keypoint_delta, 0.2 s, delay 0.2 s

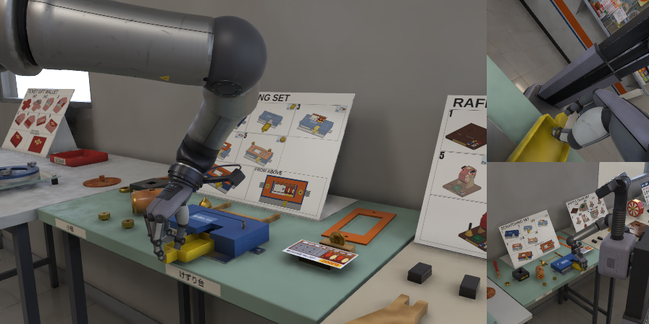R -131 294 676, -2 100 -2, -64 -3 -77, 11, tips 12 23 104, 13 56 105, 5 38 53, -8 36 46. Base. Camera 315, 0 20 98, 100 2 0

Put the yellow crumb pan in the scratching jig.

R520500525497499494511500511t504521493i503478492m500500500r500500500 B500500500
